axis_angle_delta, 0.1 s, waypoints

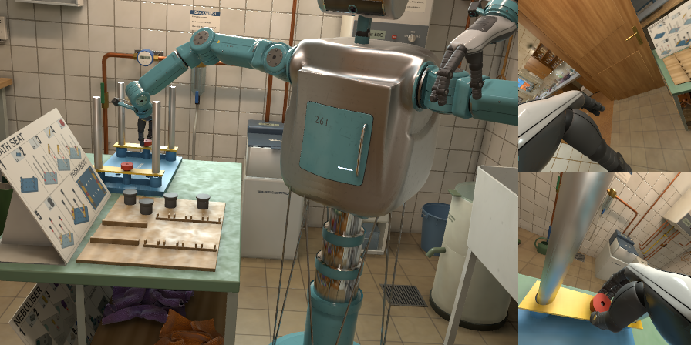R 121 -774 83, 3 -13 -99, -96 -27 0, 30, tips 14 23 124, 21 68 125, 4 69 124. L 354 360 474, 1 0 -100, -97 26 -1, 96, tips 15 12 123, 21 -106 124, 4 -106 125. Base. Camera 1266 641 610, -75 -58 -33, -63 77 8

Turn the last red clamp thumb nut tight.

right position: 0.1 0.3 0.0; rotation: -0.49 -0.05 -0.87 25.0; gripper: 1.5; thumb: 0.2 1.6 -0.4; index: -0.1 -1.0 -0.3; middle: 0.0 -0.4 -0.1
left position: 0.0 0.1 0.0; rotation: 0.63 0.77 0.06 0.5
base: 0.0 0.0 0.1
